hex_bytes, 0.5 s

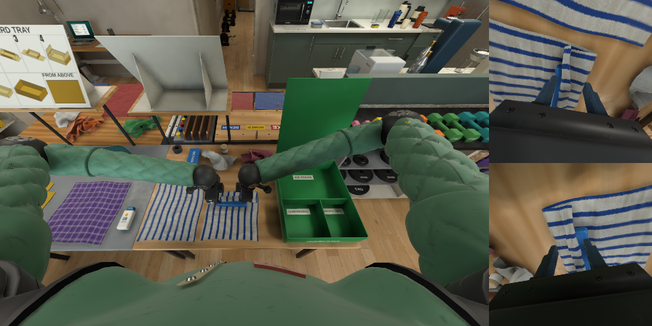R 0 698 346, -10 99 12, -1 12 -99, 50. L -122 699 345, 10 99 13, -1 -13 99, 50. Base. Head 0 52. Camera 763, 0 79 61, 100 0 0

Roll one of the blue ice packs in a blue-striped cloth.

7E88B39106C878D80C8C77E07448FA95378B7F48B6800800800800800
